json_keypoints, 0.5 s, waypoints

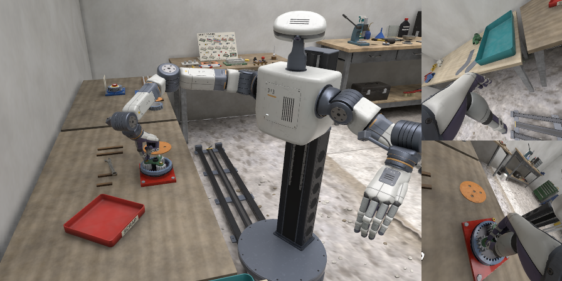R 532 -350 86, 1 0 -100, -97 -24 -1, 0, tips 16 40 123, 16 55 125, 6 44 74, -10 40 66, -21 39 60. L 408 473 188, 0 0 -100, -100 0 0, 96, tips 15 12 123, 21 -106 124, 4 -106 125, -13 -107 122, -28 -104 102. Base. Camera 1121 652 705, -62 -65 -44, -72 69 -1
{"right": {"points": [531.1, -349.7, 205.8, 541.6, -347.2, 85.9, 522.2, -352.1, 85.8], "thumb": [15.9, 39.7, 123.4], "index": [16.3, 55.0, 125.3], "middle": [6.4, 43.6, 74.4], "ring": [-10.0, 40.1, 66.2], "little": [-21.5, 39.1, 59.9]}, "left": {"points": [407.8, 473.1, 307.9, 349.9, 473.2, 187.9, 465.9, 473.1, 188.0], "thumb": [15.0, 12.0, 123.1], "index": [21.1, -105.6, 124.2], "middle": [4.0, -106.2, 125.3], "ring": [-12.6, -106.9, 121.5], "little": [-28.1, -104.4, 102.2]}, "base": [0.0, 0.0, 0.000]}

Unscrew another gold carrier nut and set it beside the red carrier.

{"right": {"points": [533.3, -350.2, 201.4, 534.5, -340.8, 81.3, 531.5, -360.5, 81.4], "thumb": [16.1, 44.1, 122.2], "index": [17.6, 46.6, 122.3], "middle": [6.4, 43.7, 68.9], "ring": [-10.0, 40.1, 61.1], "little": [-20.7, 39.8, 54.9]}, "left": {"points": [408.7, 472.6, 307.8, 350.7, 472.7, 187.8, 466.7, 472.5, 187.8]}, "base": [0.1, 0.1, 0.000]}
